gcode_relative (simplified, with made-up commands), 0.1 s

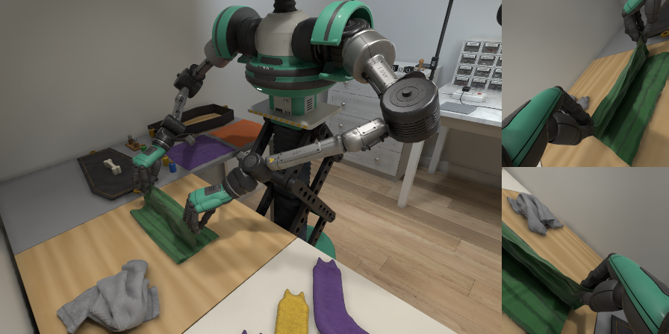R 494 -163 835, 31 6 -95, 93 18 31, 0, tips 12 42 125, 20 50 125, 4 51 126, -13 47 121, -28 49 110. L 485 100 841, 25 -18 -95, -78 55 -31, 0, tips 14 -39 126, 20 -51 126, 4 -52 126, -13 -47 122, -28 -49 109. Base. Camera 772 616 1330, -59 -63 -50, -71 70 -5

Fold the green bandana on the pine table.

T1 G91 G1 X-4.6 Y0.0 Z-5.3 A0.0 B-0.5 C0.2 S0.0
T2 G91 G1 X-4.6 Y0.1 Z-5.9 A-0.2 B-0.3 C0.2 S0.3
